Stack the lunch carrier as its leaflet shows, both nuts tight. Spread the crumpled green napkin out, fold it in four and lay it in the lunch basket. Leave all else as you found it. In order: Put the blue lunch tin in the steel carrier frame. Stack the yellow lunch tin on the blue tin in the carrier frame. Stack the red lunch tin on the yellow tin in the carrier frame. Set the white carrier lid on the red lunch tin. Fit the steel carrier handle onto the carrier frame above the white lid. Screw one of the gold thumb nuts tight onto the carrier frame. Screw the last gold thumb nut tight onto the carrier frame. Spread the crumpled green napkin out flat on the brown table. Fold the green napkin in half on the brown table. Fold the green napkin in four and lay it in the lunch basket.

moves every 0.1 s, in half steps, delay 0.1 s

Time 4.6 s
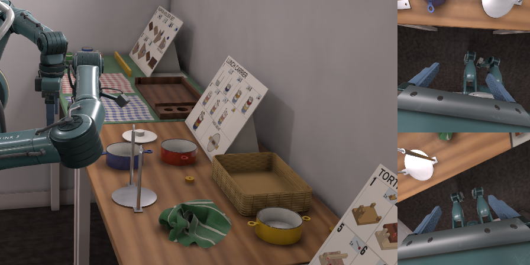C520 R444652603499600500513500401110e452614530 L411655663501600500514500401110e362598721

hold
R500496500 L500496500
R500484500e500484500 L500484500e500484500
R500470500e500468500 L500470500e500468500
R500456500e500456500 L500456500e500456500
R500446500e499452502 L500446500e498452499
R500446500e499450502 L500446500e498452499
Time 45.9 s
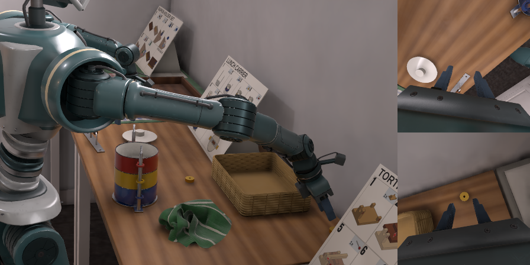C520 R600690620549587512523500403043e528609563 L456676730500600499437500423050e384607740

L533530616501474498500
L533532616501472498500
L530530607503474499500
L527526593502478501500
L520518567500484500500
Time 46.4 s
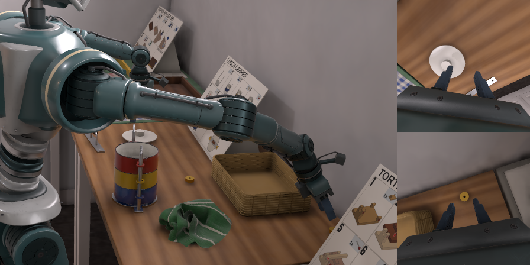C520 R600690620549587512523500403043e528609563 L463684759500600500456500410050e395611739

L514512543501490498500
L508506520
L506500506501498498500
hold
hold
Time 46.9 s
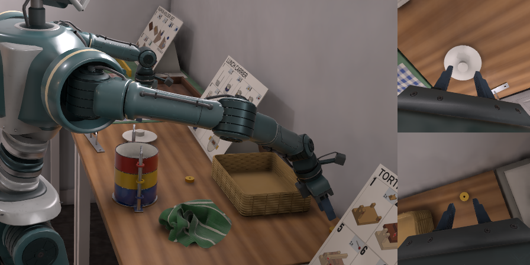C520 R600690620549587512523500403043e528609563 L465686767501600500463500407050e399613738

hold
L496522502e507502500
L492546504
L489558505499500502500
L492558504
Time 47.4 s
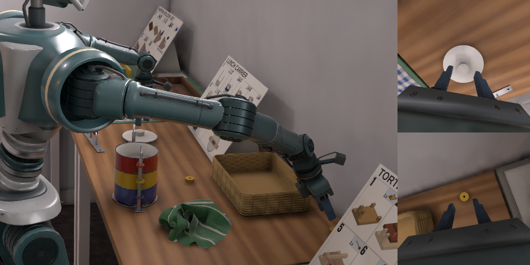C520 R600690620549587512523500403043e528609563 L464694768500600500463500407050e400615737

L496550502
L499540502
L500524500
hold
hold
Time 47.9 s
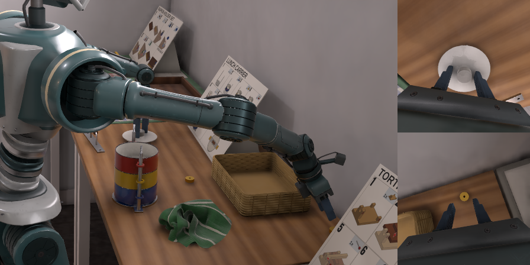C520 R600690620549587512523500403043e528609563 L463702769500600500463500407051e402620736

L500502500500500500468
hold
hold
hold
hold
hold
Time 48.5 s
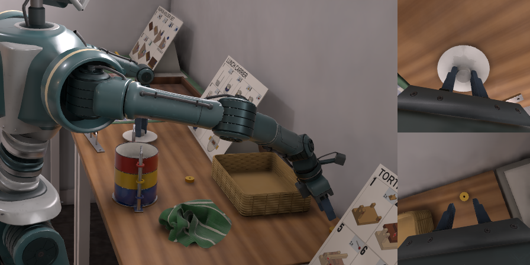C520 R600690620549586512523500403043e528609563 L464702769500600500463500407031e402620736

hold
hold
L500474493500504500500
L499446480500512500500
L503424445500534500500
L505424410500558500500e467454514
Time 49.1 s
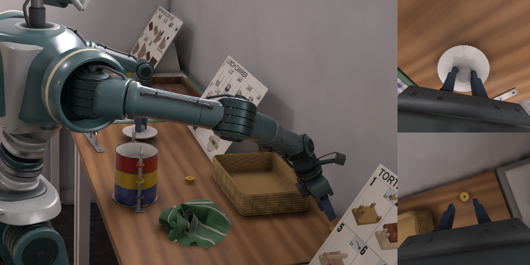C520 R600690620549587512523500403043e528609563 L464693763500600500452500412031e397615738

L508424392500570500500
L506426386499574502500
L505426385499576502500
L506426384499576502500
L506426386500574500500
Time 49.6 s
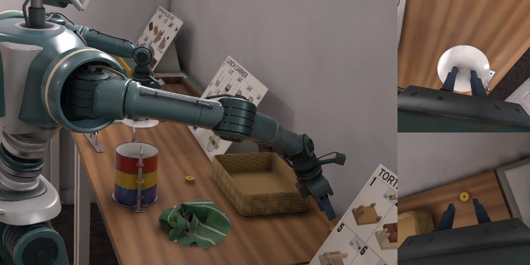C520 R600690620549587512523500403043e528609563 L466674734500600501409500458031e392606739

L508424385500574500500
L508426385499574502500e532466495
L507426382499574502500e547462491
L508426385499574502500
L506428386499574502500
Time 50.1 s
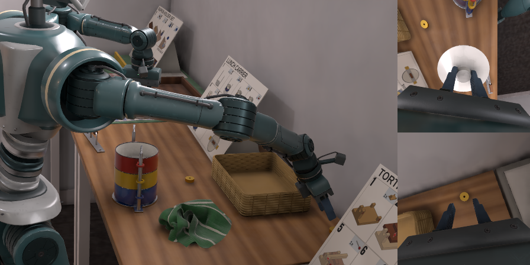C520 R600690620549587512523500403043e528609563 L468655704500600501403500523031e401598738

L507436382499576502500
L508450377500578500500
L509474371498580499500e586480461
L509500371497578501500e593492451
L509522376499574502500e593506447
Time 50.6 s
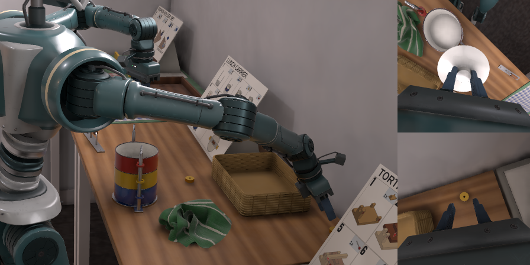C520 R600690620549587512523500403043e528609563 L470645672500600500441500580031e422592729

L506534386499566502500e586516444
L505532414498550499500e563516453
L505522443498532499500e541514467
L503512471498516499500e519504482
Le506502494
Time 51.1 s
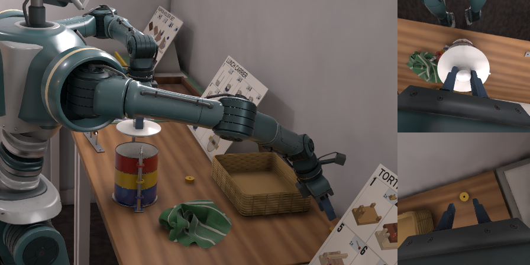C520 R600690620549586512523500403043e528609563 L472651652500600500477500597031e437595718

hold
L499498502500500500500
hold
hold
L502498501
hold
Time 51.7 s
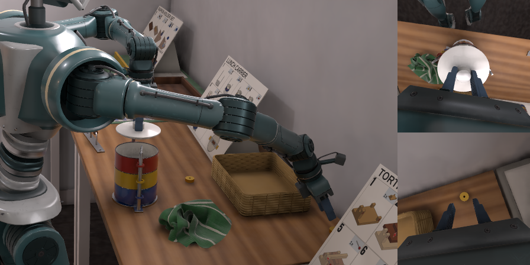C520 R600690620549587512523500403043e528609563 L472651652500600500478500597031e437595718

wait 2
L498504499
L498510499
L498528499
L500544500
L500552500
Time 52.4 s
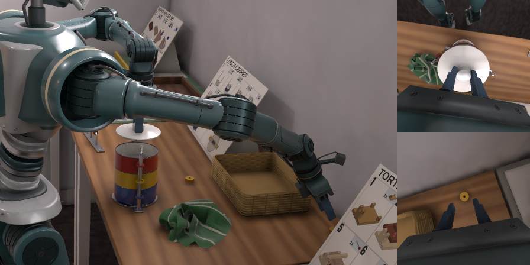C520 R600690620549587512523500403043e528609563 L471655652500600500477500597031e437598718

L500552500
L500542500
L500530500500500500515
L500516500
hold
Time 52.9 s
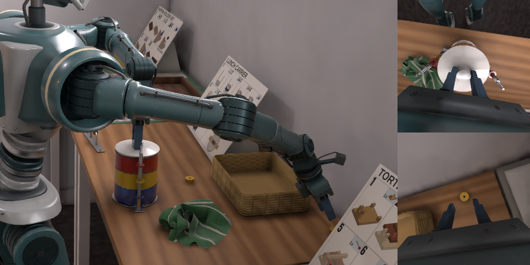C520 R600690620549587512523500403043e528609563 L471666652500600500478500597031e438604718

hold
hold
hold
hold
hold
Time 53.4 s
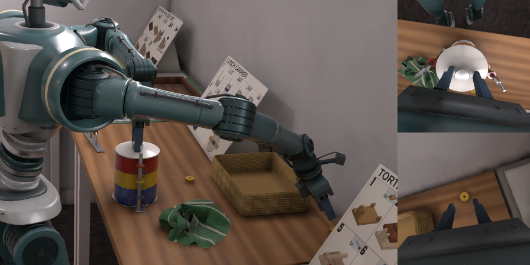C520 R600690620549587512523500403043e528609563 L471666652500600500477500597046e438604718

L500476500
L495450504500498500489
L472440520500484500500
L443456539500470500500e449466540
L419486559500456500500e421482557
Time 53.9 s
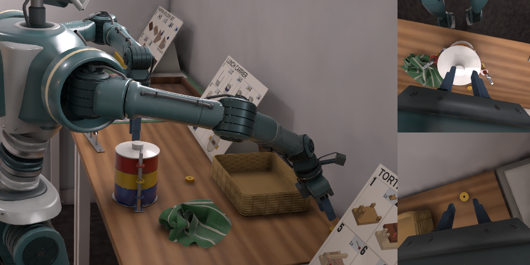C520 R600690620549587512523500403043e528609563 L466656656500600500467500595035e432598723

Re500500500 L409516571500446500500
L415530583500442500500
L428532594500442500500
L443534604499442502500
L457532611501444503500
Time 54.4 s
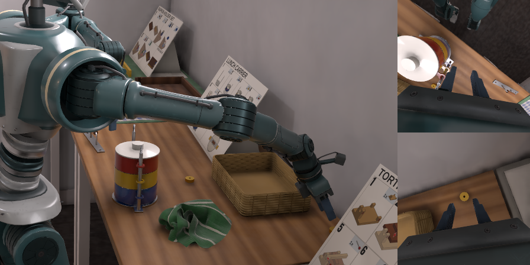C520 R600690620549587512523500403043e528609563 L446663678500600499426501567035e400601738

L468532616502444501500
L470532617502444501500
L471532618500444500500
L470532620500444500500
L470530620500444500500
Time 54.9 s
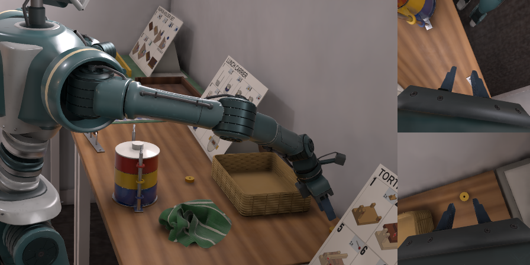C520 R600690620549587512523500403043e528609563 L437671709500600499402500522035e369605738

L471530618502446501500
L471532618502444501500
L472532616502444501500
L475528606501450498500
L478524594501458498500
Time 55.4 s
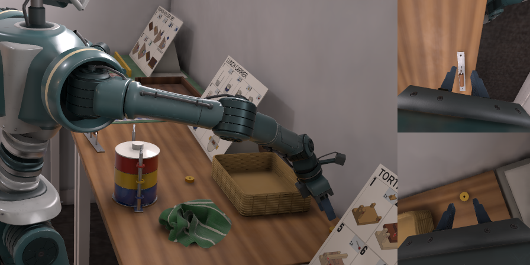C520 R600690620549587512523500403043e528609563 L429679739500600499404500474035e357606735

L483518568502468501500
L490510544502478501500
L496504521
hold
L502500501500500500500
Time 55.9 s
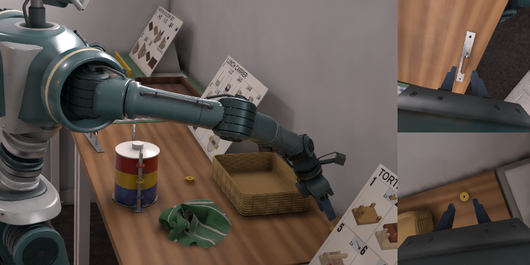C520 R600690620549587512523500403043e528609563 L427682750500600500409500458035e356606735

hold
L500500500
hold
hold
hold
L495522504e503496502
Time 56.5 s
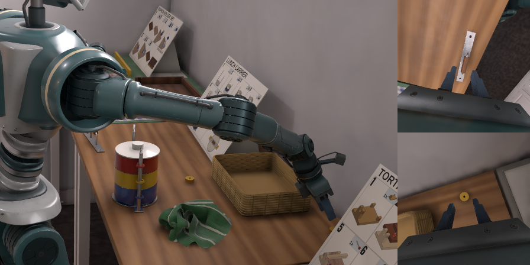C520 R600690620549587512523500403043e528609563 L427682750500600500409500458035e356606735

L491544506
L491556506501500498500
L494556501
L500548500
L502540501
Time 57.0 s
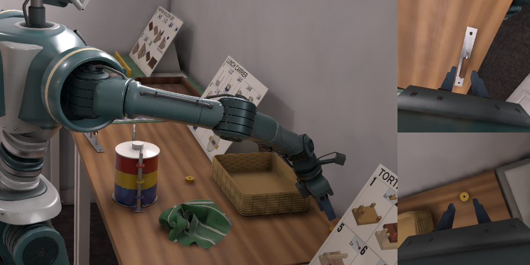C520 R600690620549587512523500403043e528609563 L425693751500600500409500458035e359608735

L500526500
hold
hold
L500498500500498500472
hold
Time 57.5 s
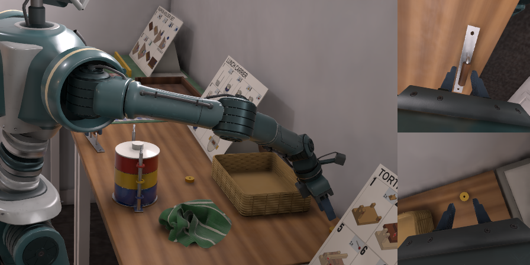C520 R600690620549587512523500403043e528609563 L425697751500600500410500457034e360609736

L499500502500500500500
hold
L500500500
hold
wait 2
L504474498
